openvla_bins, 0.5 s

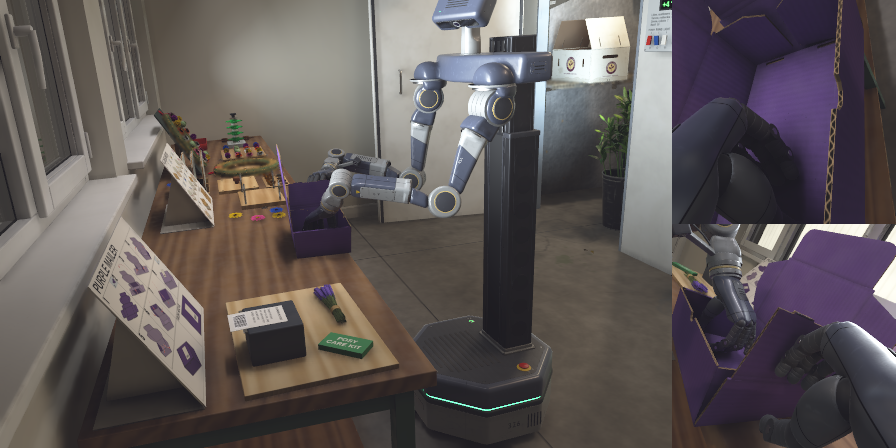R -43 -88 1974, -4 94 -34, -43 -32 -85, 40, tips 15 19 124, 21 73 125, 4 75 126, -12 75 122, -27 76 109. L -35 55 1793, 6 95 30, 65 19 -74, 37, tips 11 10 123, 20 -42 116, 5 -43 114, -11 -42 110, -32 -88 109. Base. Camera 1346, -7 -95 -30

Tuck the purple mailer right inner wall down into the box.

118 130 95 120 67 144 110 128 128 128 129 129 128 128 128 128 128 128 128 128 128 128 128 128 128 128 128 128 91 128 128 128 128 128 128 128 128 128 128 128 128 128 128 128 128 128 128
